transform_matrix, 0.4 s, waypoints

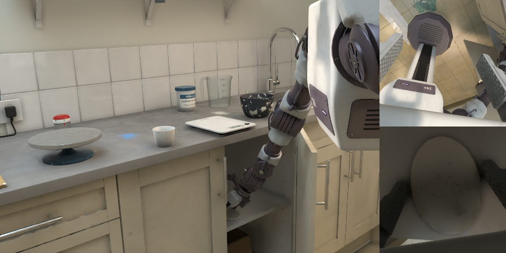R 356 -676 542, 51 -34 -79, -56 -83 0, 104. L 444 -46 1322, 0 0 -100, 0 -100 0, 104. Camera 261 707 1230, 16 -96 -23, -99 -15 -5
right matrix: 0.653 -0.562 0.508 0.356 -0.445 -0.827 -0.342 -0.676 0.613 -0.003 -0.790 0.542; gripper: 0.104
left matrix: 1.000 0.000 -0.002 0.444 0.000 -1.000 0.002 -0.046 -0.002 -0.002 -1.000 1.322; gripper: 0.104

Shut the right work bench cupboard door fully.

right matrix: 0.653 -0.562 0.508 0.346 -0.445 -0.827 -0.343 -0.668 0.613 -0.003 -0.790 0.555
left matrix: 1.000 0.000 -0.001 0.444 0.000 -1.000 0.001 -0.047 -0.001 -0.001 -1.000 1.322
